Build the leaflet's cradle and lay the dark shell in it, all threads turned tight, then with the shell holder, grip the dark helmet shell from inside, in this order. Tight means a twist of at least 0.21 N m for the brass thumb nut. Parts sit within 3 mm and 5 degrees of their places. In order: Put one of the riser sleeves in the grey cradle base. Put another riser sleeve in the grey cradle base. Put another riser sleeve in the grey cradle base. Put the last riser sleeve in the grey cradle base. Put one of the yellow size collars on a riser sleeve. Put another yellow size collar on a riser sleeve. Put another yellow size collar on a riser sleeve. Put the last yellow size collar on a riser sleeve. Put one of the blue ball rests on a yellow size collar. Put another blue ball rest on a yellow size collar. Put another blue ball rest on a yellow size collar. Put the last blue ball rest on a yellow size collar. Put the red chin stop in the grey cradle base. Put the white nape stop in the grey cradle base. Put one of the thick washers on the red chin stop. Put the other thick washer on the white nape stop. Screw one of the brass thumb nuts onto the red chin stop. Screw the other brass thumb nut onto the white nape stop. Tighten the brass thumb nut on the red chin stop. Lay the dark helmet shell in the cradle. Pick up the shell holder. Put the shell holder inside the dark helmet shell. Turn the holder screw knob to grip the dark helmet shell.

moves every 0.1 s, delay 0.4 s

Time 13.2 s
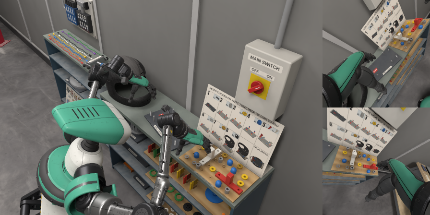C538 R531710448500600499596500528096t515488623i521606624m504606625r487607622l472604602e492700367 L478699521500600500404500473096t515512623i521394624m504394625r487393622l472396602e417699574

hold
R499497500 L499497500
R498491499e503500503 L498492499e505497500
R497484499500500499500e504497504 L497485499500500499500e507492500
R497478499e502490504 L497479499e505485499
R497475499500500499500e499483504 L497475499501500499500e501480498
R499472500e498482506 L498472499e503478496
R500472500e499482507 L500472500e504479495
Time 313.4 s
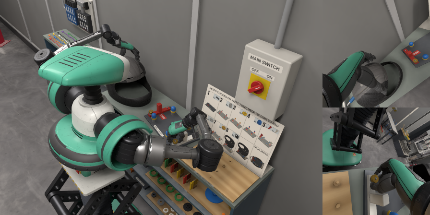C538 R518761512500599517400500501013t515527625i515568626m507543574r490540566l478539560e543693427 L456694600499600500414499449096t515512623i521394624m504394625r487393622l472396602e358671563

R500499500501516500500t504537485i506470486r500500497
R499499500501519500500t505539483i507466483m500500497l501500497e502496483
R499499500500519500500i507465483m500500497r500500497l501500497
R499499501500513500500t508538482i507466483m500500497r500500497
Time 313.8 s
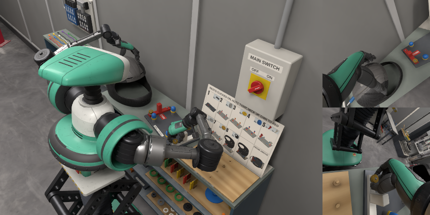C538 R518761512501599517400500502011t515527624i515564625m507543574r490540566l478539560e543693426 L456694600499600500414499449096t515512623i521394624m504394625r487393622l472396602e358671563

R500499501m500500497r500500497l500500498
Rm500500497r500500497l500500498
hold
R500498501500501500500t511538482m500500497r500501497l500501498
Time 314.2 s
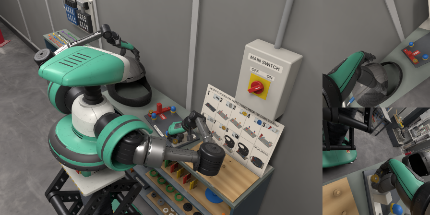C538 R518761511505599516404500527009t511529624i516563625m507543570r490540562l479539556e544692420 L456694600499600500414499449096t515512623i521394624m504394625r487393622l472396602e358671563

R500498501500506500500
R500499501500511500500m500500497l500501498
R500499501501514500500
R500499501501514500500t512538482m500501498r500501499l500501499
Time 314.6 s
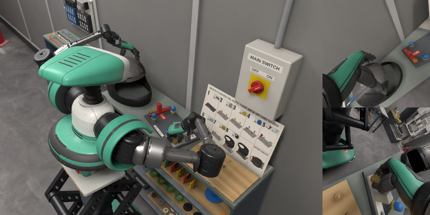C538 R518761511505599516405500530009t511529624i516563625m507543566r490540559l479540553e544692420 L456694600499600500414499449096t515512623i521394624m504394625r487393622l472396602e358671563

R500499501500509500500
hold
R500499501500501499500t513539482i506467484m500501500r500501499
hold
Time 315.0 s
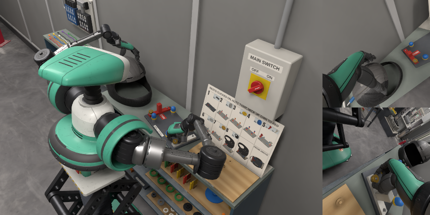C538 R518761512508598515411500546009t511529624i516563625m507544563r490541557l478541552e544691416 L456694600499600500414499449096t515512623i521394624m504394625r487393622l472396602e358671563

hold
R501499501500506500500
R501499501500512500500t514539482i506468484r499501500
R500499501500515500500e501493493
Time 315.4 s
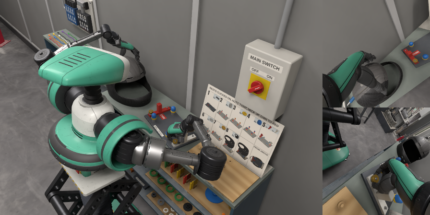C538 R518761512509598515412501548009t511529624i516563625m507545563r490542556l478542551e544691416 L456694600499600500414499449096t515512623i521394624m504394625r487393622l472396602e358671563

R500499501501514500500
R500498500501509500500
Rt515539481
R500499500500502500500
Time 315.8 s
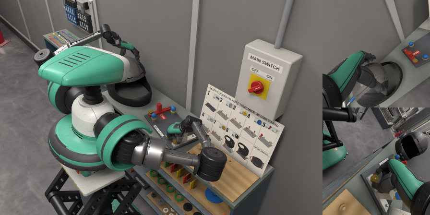C538 R518761512511599513419501559010t511529624i516563625m507545563r490543556l478542551e544690414 L456694600499600500414499449096t515512623i521394624m504394625r487393622l472396602e358671563

hold
hold
R500499500500504500500
R500499500500506500500
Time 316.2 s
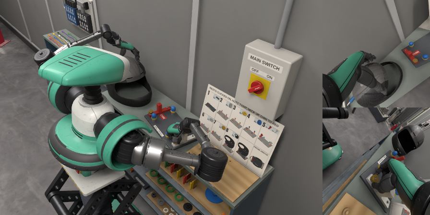C538 R518761512512598513424500565010t511529624i516563625m507545563r489543556l478542551e544689413 L456694600499600500414499449096t515512623i521394624m504394625r487393622l472396602e358671563

Rt516540481
hold
hold
Rt509521493i502483494
